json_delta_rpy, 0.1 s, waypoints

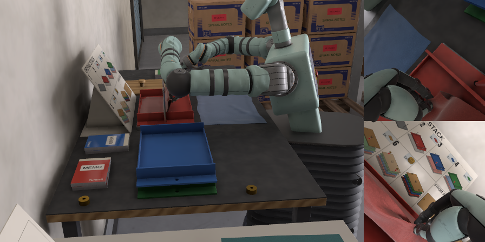R 579 -65 914, 33 12 -94, 88 32 35, 0, tips 14 39 103, 17 47 106, 2 43 103. L 518 99 912, 49 17 -86, 81 29 51, 0, tips 14 -43 100, 20 -49 105, 4 -47 104. Base. Camera 39 1508 1444, 27 -88 -39, -96 -28 -3

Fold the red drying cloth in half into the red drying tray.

{"right": {"position": {"x": -20.5, "y": -7.6, "z": -22.1}, "rotation": {"roll": -0.3, "pitch": -0.1, "yaw": -0.1}, "thumb": {"thumb_x": 3.2, "thumb_y": 25.8, "thumb_z": -15.2}, "index": {"index_x": -1.0, "index_y": -22.6, "index_z": -11.4}, "middle": {"middle_x": 1.2, "middle_y": -6.2, "middle_z": -3.4}}, "left": {"position": {"x": -20.8, "y": -8.0, "z": -20.8}, "rotation": {"roll": -0.1, "pitch": 0.2, "yaw": 0.0}, "thumb": {"thumb_x": 2.8, "thumb_y": -18.2, "thumb_z": -11.5}, "index": {"index_x": -4.0, "index_y": 18.9, "index_z": -9.2}, "middle": {"middle_x": -0.3, "middle_y": 7.6, "middle_z": -3.3}}, "base": {"forward": -0.2, "left": 0.1, "turn_left": 0.0}}
